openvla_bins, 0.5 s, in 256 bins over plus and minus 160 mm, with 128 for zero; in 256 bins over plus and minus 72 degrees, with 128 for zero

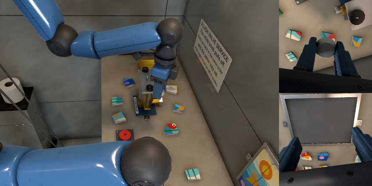R -4 265 482, -6 72 69, -29 -68 68, 94. L 69 -6 757, -6 72 69, 41 -61 68, 34. Base. Camera 722, 6 -72 -69

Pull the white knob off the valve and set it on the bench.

128 128 128 128 128 128 255 137 179 121 126 155 153 65 128 128 128
